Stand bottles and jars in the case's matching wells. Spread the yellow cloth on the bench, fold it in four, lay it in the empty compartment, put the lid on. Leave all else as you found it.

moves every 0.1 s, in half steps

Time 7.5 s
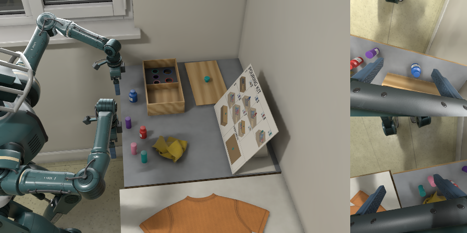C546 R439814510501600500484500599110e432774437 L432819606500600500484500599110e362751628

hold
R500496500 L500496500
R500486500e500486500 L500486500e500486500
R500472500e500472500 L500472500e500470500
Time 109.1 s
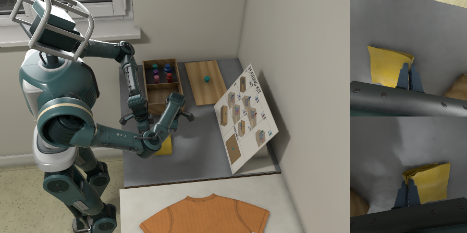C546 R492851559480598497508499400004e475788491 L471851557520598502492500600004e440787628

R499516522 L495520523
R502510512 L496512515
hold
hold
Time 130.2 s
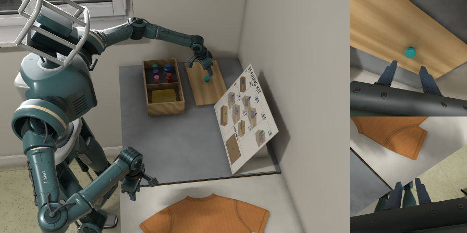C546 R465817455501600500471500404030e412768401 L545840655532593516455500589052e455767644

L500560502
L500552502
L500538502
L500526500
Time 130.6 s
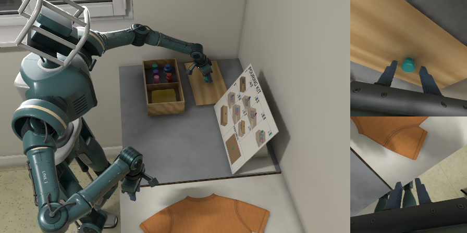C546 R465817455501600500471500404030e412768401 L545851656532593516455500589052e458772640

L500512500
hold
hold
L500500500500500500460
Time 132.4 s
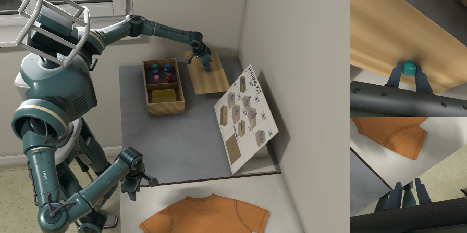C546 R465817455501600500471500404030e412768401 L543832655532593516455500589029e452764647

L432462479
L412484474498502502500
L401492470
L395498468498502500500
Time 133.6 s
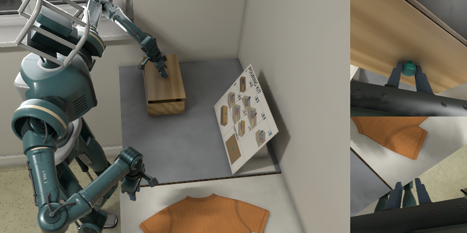C546 R465817455501600500471500404030e412768401 L487830639532593515458500591029e412743663

L490514497
L498506498
hold
hold
hold
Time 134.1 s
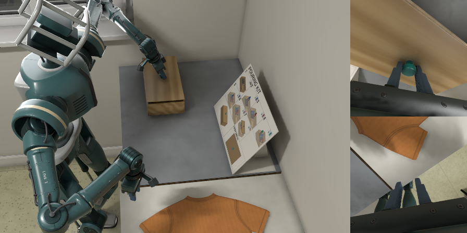C546 R465817455501600500471500404030e412768401 L487831638532593515458500591029e412743663

L500502500500502498500
L500504502
L498506502
L498506500
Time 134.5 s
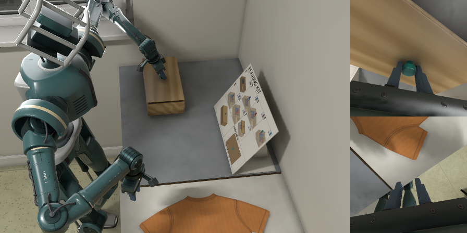C546 R465817455501600500471500404030e412768401 L487833639533593515459500591029e412743663

L500508500
L500508500
L500508500
L498506500
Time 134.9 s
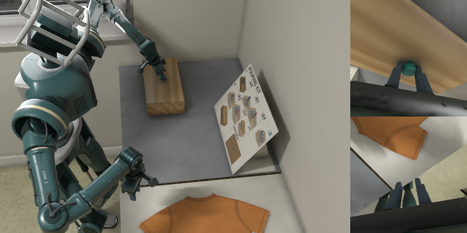C546 R465817455501600500471500404030e412768401 L487835639533593515459500591029e413743663

L498506500
L498508500
L500510500
hold
hold
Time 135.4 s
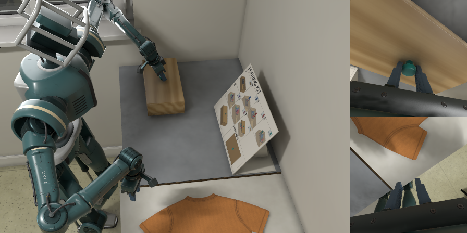C546 R465817454501600500471500404030e412768401 L487835639533593515459500591029e414744663

L500500500500500500500
hold
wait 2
L500498500
hold
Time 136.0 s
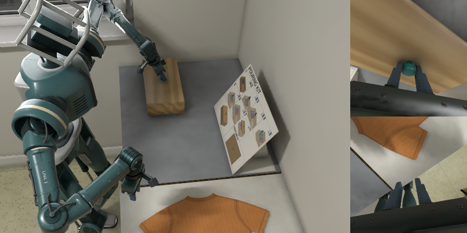C546 R465817455501600500471500404030e412768401 L487835639533593515459500591029e414743663

hold
hold
L500500500500500500521
hold
hold
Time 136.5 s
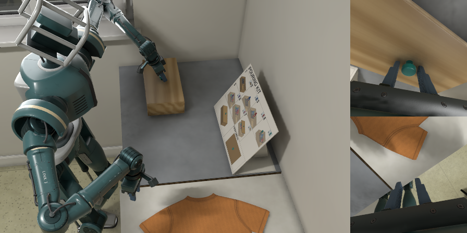C546 R465817455501600500471500404030e412768401 L487835639533593515459500591045e414743663

hold
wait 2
L500498500
L500492500
L500482498498500500500
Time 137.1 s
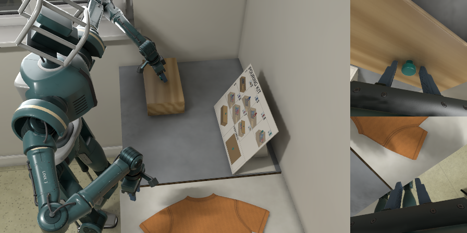C546 R465817455501600500471500404030e412768401 L487834639533593516459500591050e413743663

L499462490496500503500
L497446478497500506500
L494444456494500515500
L491452437491500521500
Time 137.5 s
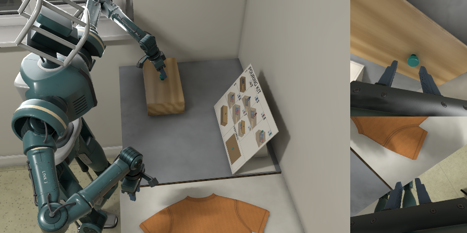C546 R465817455501600500471500404030e412768401 L486824634528595513459500591050e411742663

L489460419487500526500
L485466411487500526500
L485468411487500526500
L489470419487500526500
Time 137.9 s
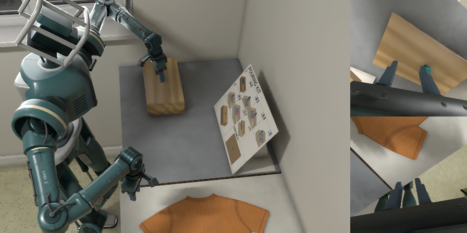C546 R465817455501600500471500404030e412768401 L483816616510599504459501591050e421747662

L492478441491500519500
L495486462494500513500
L497492480
L499498494
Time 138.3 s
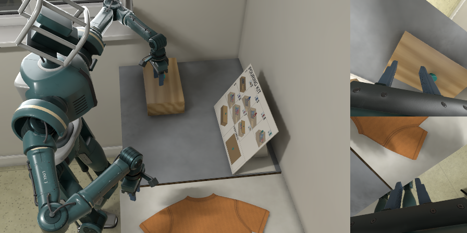C546 R465817455501600500471500404030e412768401 L482813607500600499459501591050e428751660

hold
hold
hold
hold
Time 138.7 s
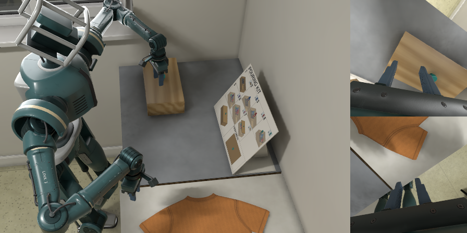C546 R465817455501600500471500404030e412768401 L482813607500600499459501591050e428751660

hold
hold
hold
hold
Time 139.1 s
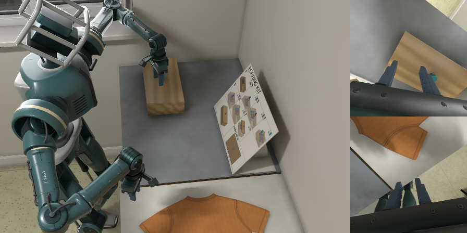C546 R465817455501600500471500404030e412768401 L482813607500600499459501591050e428751660

done
